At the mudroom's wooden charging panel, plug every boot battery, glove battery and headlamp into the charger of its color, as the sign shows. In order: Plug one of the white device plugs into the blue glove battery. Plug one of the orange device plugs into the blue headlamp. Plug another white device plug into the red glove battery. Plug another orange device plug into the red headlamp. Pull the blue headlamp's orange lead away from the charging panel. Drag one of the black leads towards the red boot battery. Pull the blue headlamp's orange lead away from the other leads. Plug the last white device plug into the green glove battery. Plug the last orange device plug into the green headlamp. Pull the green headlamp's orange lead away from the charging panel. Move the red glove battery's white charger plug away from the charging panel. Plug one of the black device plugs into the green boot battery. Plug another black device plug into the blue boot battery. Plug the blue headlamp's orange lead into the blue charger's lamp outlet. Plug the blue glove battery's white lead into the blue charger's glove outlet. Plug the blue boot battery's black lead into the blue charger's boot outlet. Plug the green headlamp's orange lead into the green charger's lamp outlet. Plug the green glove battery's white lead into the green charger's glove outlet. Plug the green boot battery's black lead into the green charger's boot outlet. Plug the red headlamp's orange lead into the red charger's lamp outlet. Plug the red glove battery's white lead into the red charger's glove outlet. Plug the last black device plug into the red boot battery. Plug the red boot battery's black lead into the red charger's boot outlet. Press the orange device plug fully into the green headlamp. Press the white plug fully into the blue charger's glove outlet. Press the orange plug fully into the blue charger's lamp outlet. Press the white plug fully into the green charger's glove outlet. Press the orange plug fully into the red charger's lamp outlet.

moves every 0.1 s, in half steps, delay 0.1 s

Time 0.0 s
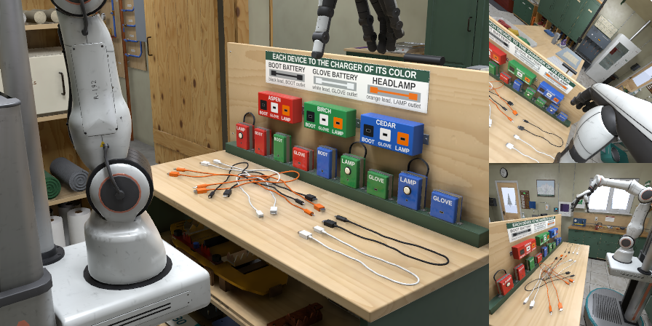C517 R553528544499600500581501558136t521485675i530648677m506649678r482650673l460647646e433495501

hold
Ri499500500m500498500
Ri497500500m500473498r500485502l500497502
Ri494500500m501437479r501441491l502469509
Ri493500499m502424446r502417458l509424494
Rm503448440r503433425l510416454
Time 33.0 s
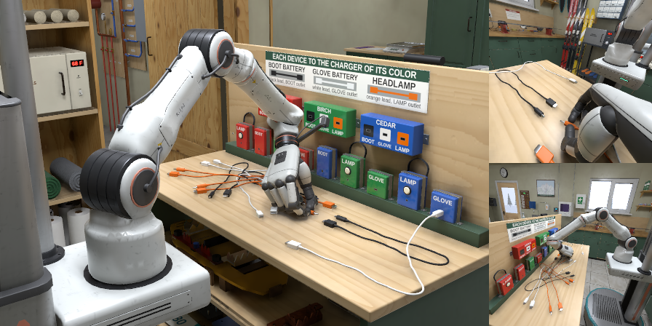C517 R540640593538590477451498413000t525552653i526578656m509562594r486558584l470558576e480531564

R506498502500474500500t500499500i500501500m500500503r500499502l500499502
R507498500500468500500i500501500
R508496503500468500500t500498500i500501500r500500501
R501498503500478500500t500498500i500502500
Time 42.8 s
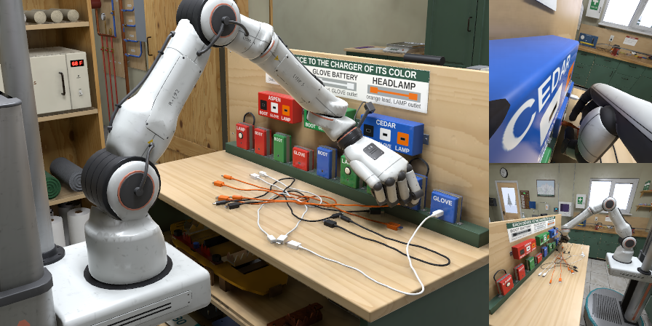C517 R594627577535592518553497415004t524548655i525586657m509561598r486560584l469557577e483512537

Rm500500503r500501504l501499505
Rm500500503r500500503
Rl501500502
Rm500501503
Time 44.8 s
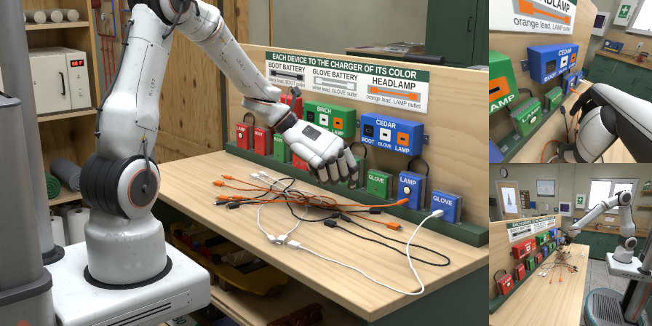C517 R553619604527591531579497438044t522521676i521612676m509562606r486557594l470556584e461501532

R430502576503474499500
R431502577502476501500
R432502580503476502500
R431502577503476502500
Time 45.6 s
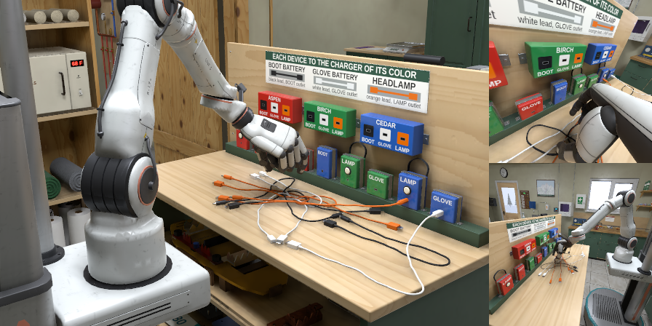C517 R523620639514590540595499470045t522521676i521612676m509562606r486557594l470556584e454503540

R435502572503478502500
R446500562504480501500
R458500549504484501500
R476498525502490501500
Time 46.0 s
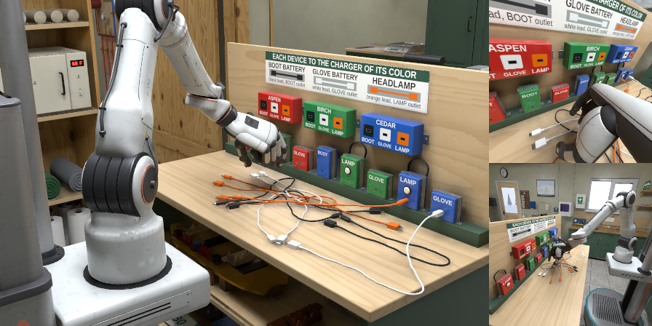C517 R510621653508590543599499484045t522521676i521612676m509562606r486557594l470556584e451505544

hold
hold
hold
R501498498
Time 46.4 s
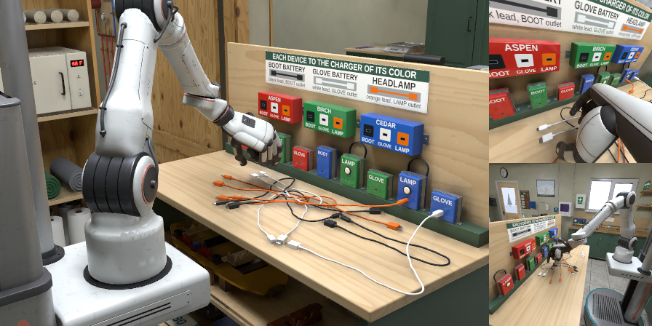C517 R509621654507590544599499485045t522521676i521612676m509562606r486557594l470556584e451505544

hold
R499498502
R490502515502500504500
R480510530502500508500
R469516546501500513500
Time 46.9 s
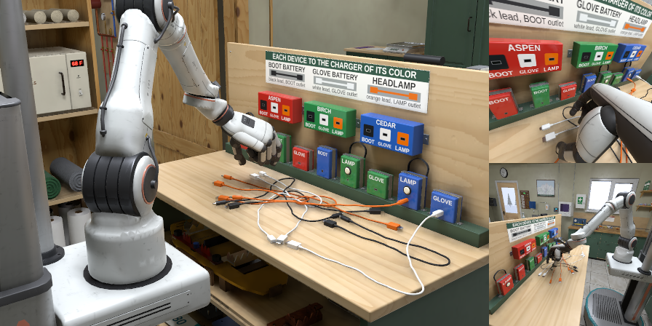C517 R507622658504590544599503485045t522521676i521612676m509562606r486557594l470556584e452506547

R464520558503498517500
R467524553503498517500
R476528539503500514500
R485528522502500508500
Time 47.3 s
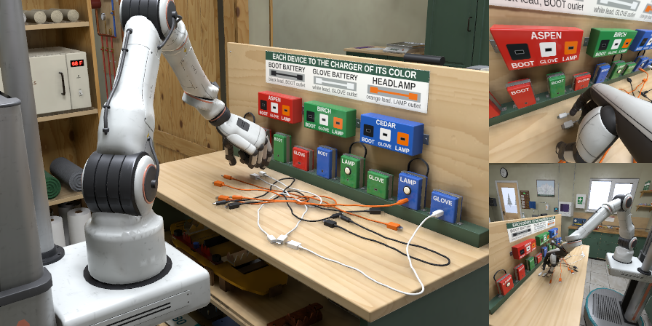C517 R500628669494589545598514485045t522521676i521612676m509562606r486557594l470556584e452512555

R492526504
R486516488502498501500
R476504479
R468500476
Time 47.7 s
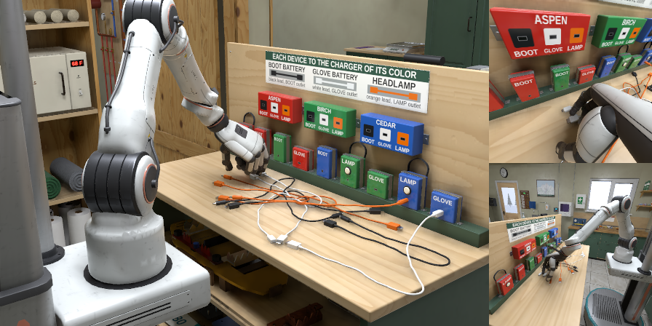C517 R496632668493589546598515486045t522521676i522612676m509562606r486557594l470556584e451512556

R468498479t500501498i500497495
R481484485t500505492i501491484
R496470492t501510484i502489482
R518478495499500497500t501508483i502490488
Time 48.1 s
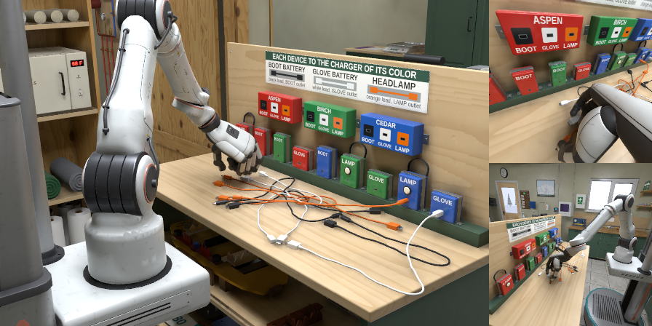C517 R492629666493588546598515486033t522528667i523602660m509562606r486557594l470556584e450509552

R537498496498500492500t501505488i501490496
R545508494498500489500t501508494i501494499
R545506494499500487500t501510498i500495500
R545506494499500487500i501496500
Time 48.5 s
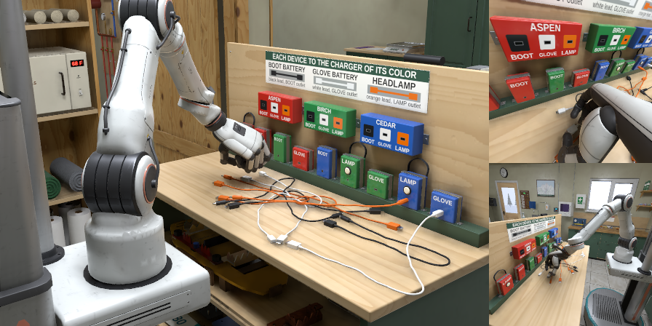C517 R501630665499590545599508486018t524538654i524593656m509562606r486557594l470556584e452511554

R545506494499500487500t500505500i500496500
R545508494499502487500t500501500
R542506495501502488500t500501500i500499500
R524502497t500499500
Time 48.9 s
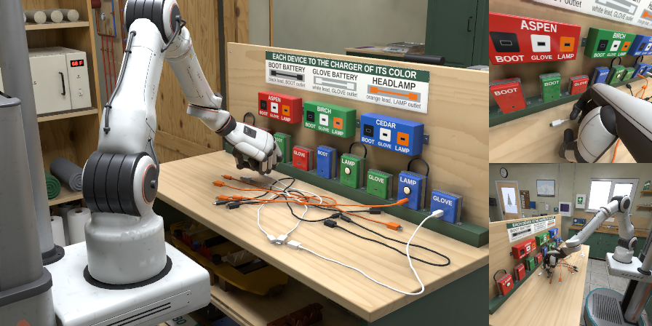C517 R511632664507590544599499486012t524542654i525589657m509562606r486557594l470556584e454513556

Rt501502499i501496498m500500498r500500499l500500499
R499498497t500502500i500499500m499500500r500500501l500500501
Rt500503499i500497499m500500499r500500499l501500500
Rt500501501i499502501m500500501r500500501l501500501
hold
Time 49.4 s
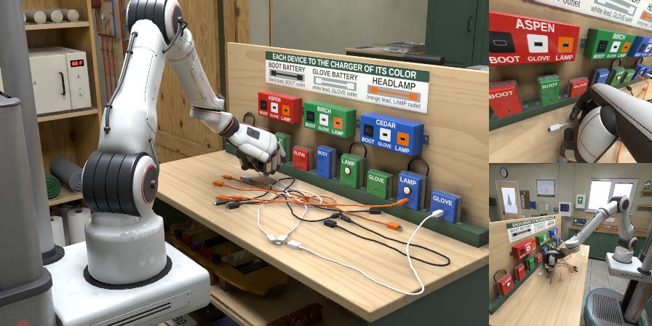C517 R512632664508589544599498486009t524545654i525588656m509562605r486557594l470556585e454513557

R498498499t500497501i499504501
R499500509t500494500i499506500
R500504522498502499500
R500506529
R499508533500502500500
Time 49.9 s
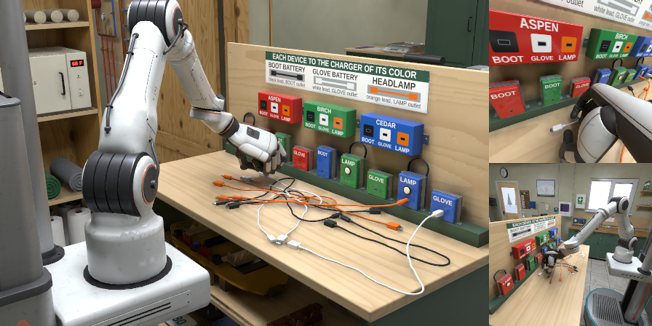C517 R512633668508590543599498485017t524539655i524594657m509562605r486557594l470556585e455516560

R501510527
R501516520
R499520509
R499522502
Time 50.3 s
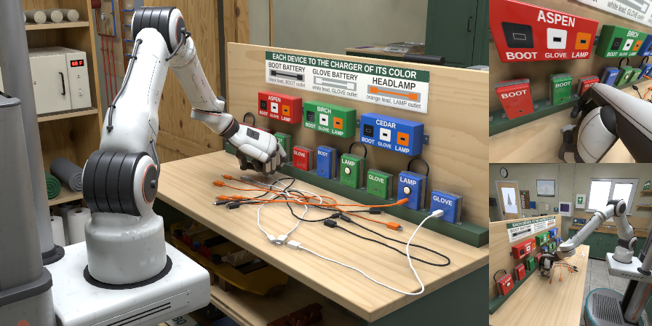C517 R513636673509590543599498484018t524539655i524595657m509562605r486557594l470556585e455520565

R499518497
R499514497
R499506497
hold
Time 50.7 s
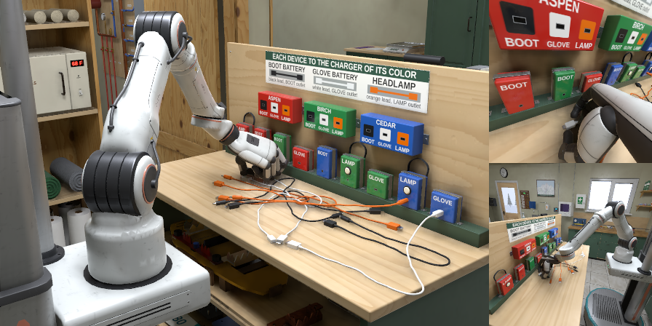C517 R512640674509590543599498485018t524539654i524595656m509562605r486557594l470556585e455522566

hold
Rt500508500i501495500
hold
Rt500506500i501495500
Rt499501500i500495500
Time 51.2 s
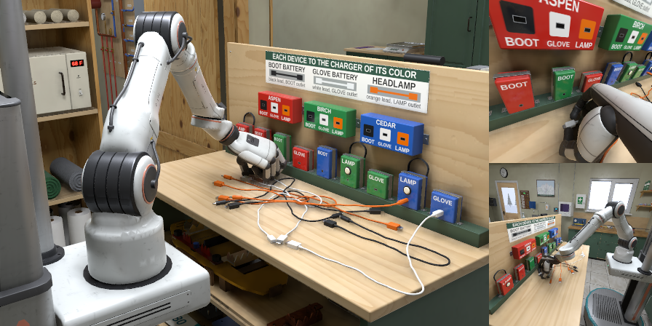C517 R512640674508590543599498485008t525546654i525590656m509562605r486557594l470556585e455522566

Rt499499501
Rt499500501i500495500
Rt499502501i500495500
Rt499503500
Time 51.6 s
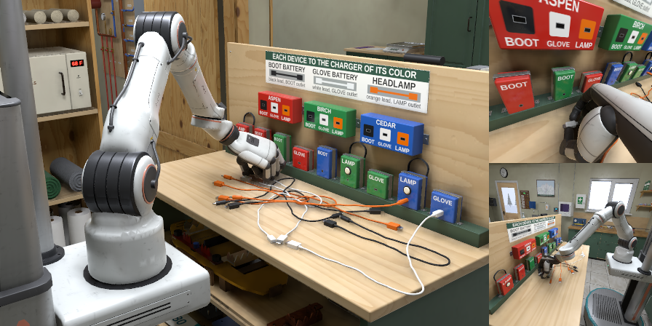C517 R512640674508590543599498485005t525546654i525585657m509562605r486557594l470556585e455522566

Rt499504500i500495500
Rt499501499i500498499r500500499l500500499
Rt500503499i501497498m500500497r500500496l500500497
Rt500505497i501494496m500499495l501500496
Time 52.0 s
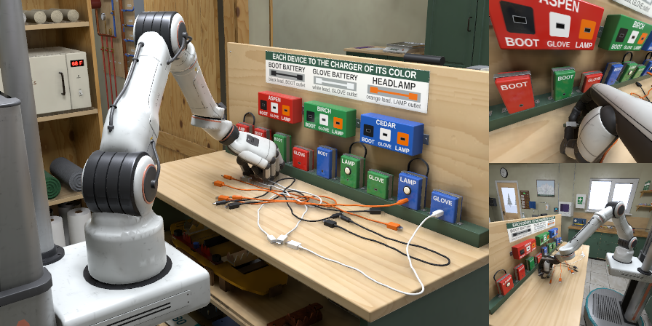C517 R512640674508590543599498485003t525548654i526582656m509562604r486557593l470556584e455522566

Ri501495497r500500496l501501496
Rt500507498i501494498m500500495r500500496l501501496
Rt500506499m500500495r500500496l501501496
Rm500500496r500501496l500501497
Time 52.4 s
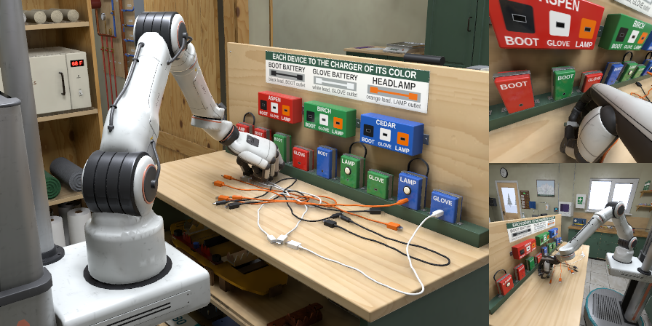C517 R512640674508590543599498485000t525549653i526581656m509561598r486557587l470557578e455522566

Rt500506498i501494498m500500496r500501496l500501497
R501500498501508498500t500503499i501497499m500500499r500500499l500500499
R499500497500522500500t500500499i500500499m500500502r500499502l500499502
R497498498500530500500t500499500i500501500
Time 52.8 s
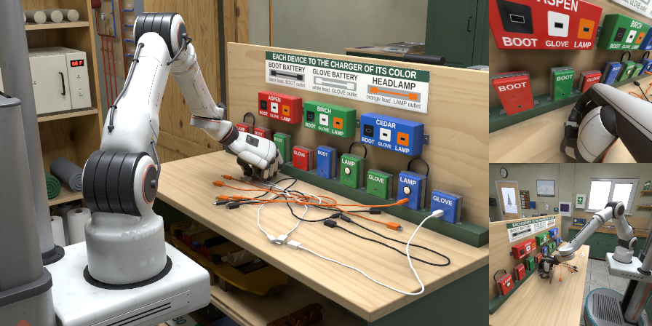C517 R513640674512590543597498477000t525549653i526581656m509561595r487557585l470557577e455523568

R497498498500534500500t500498500i500502500
R497498498500534500500t500498500l501500500
R498496499500534500500t500497500i499502499
R497496501500534500500t500497500i499502499
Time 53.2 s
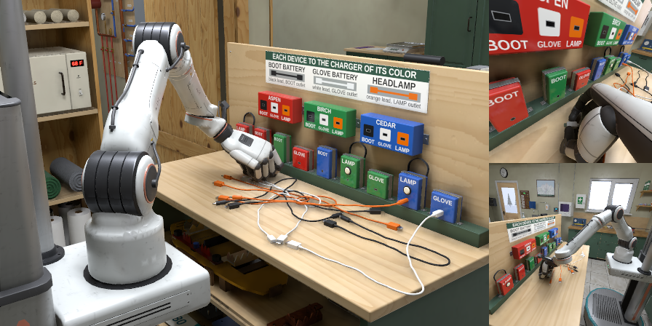C517 R513640673522590539589498454004t525547653i526584656m509561597r487557587l470557578e453529573

R496496499500532500500
R493498493500526500500
R488500485
R490500483
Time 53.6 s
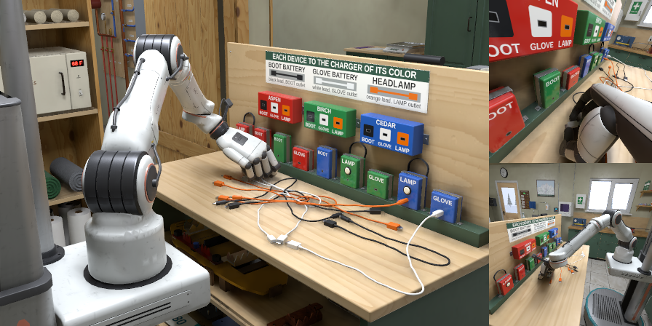C517 R512640672528590534579498439007t525545653i525585655m509561597r487557587l470557578e452534577

R495500489
hold
hold
Rt499504501i500499501m499501508r499501507l500499507
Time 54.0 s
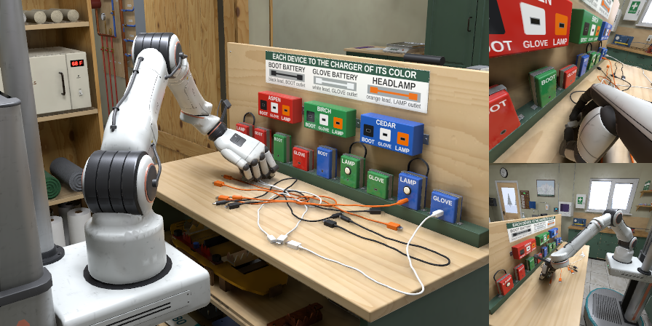C517 R511640671528590534579498439007t525545653i525585655m509561597r487557587l470557578e451533576

Rt499506501i500497501
Rt499502501i500496501
Rt500501500i500499499r500500501l500500501
R499502497t500504498i501496497m500500497r500500497l501500497
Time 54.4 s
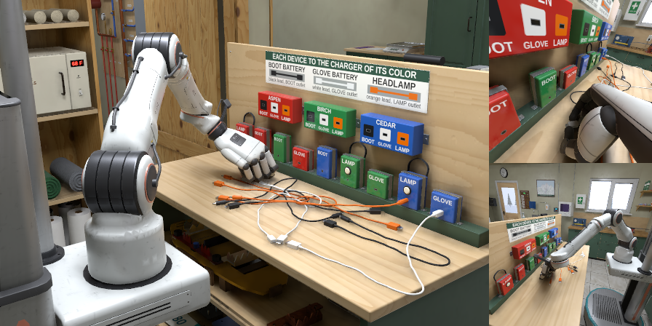C517 R511640671528590534579498439004t525547654i525584657m509562604r486557594l470556585e451533576

Rt500508497i501493496m500500495r500500496
Rt500507497r500500496l501501496
Rt500507498i501494498m500500496r500500496l501501496
Rt501507498i501494498m500500496r500500496
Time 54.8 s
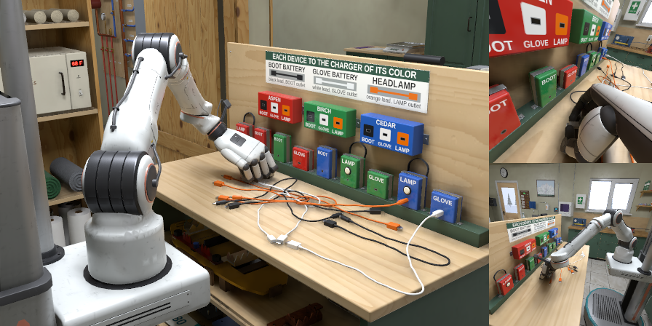C517 R511640671528590534579498439000t525550653i526582655m509562599r486557589l470557580e451534576

Rm500500496r500501496l501501497
Rt501508498i501493498m500500496r500501496l500501497
Rm500500496r500501496l500501497
R499498497i501493497m500500496r500501496l500501497
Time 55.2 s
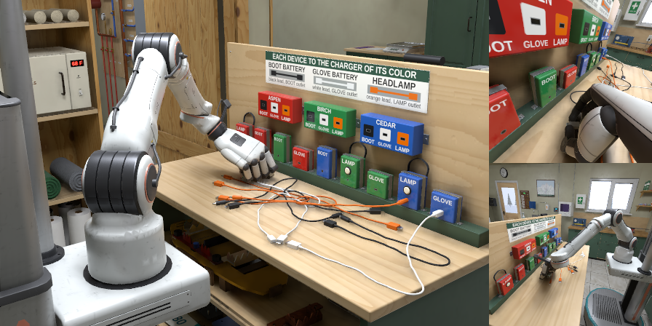C517 R511640671528590534579498439000t525551654i526582656m509562593r486558584l470558576e451533576

R499496497t500506498i501494498
R499494497t500502499i500498499m500500501r500500501l500500501
Rt500499500i500501500m500500503
Rt500499500
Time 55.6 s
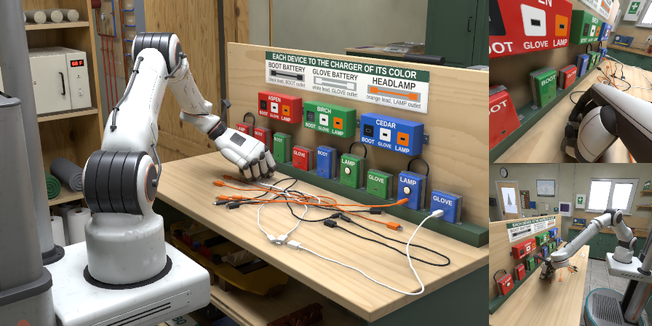C517 R511640671528590534579498439001t525550654i526583656m509562593r486558583l469558575e451533576

Rt500498500i500502500m500500501r500500501
Rt501497499i500502499
Rt500494500i499505500m500500501r500500501l501499501
Ri499505500m500500506r500499505l500499502
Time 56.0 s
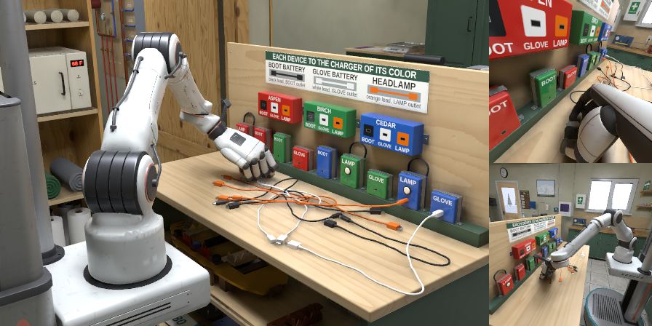C517 R511640671528590534579498439007t525546654i525586656m509562594r486558584l469558576e451533576

Rm500500508r500499506l500499502
Rm500500508r499500506l500499502
Rm500500503r499501504l500500502
R499488497m500500503r500500503l500500502
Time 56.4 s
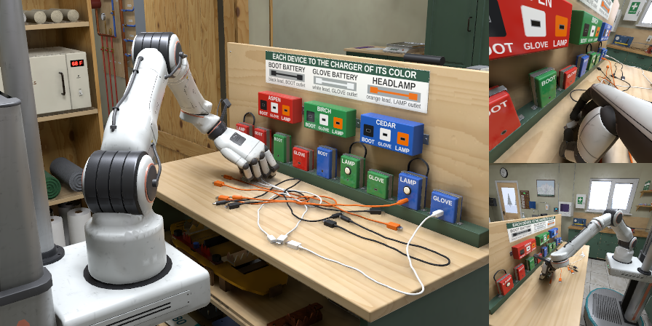C517 R511640671528590534579498439012t525543654i525590656m509561603r486557591l469557579e451533576

R498476496r500500503l500500502
R484462477m500501502l501500502
R469456457r500500501l501500502
R474468463l500500502
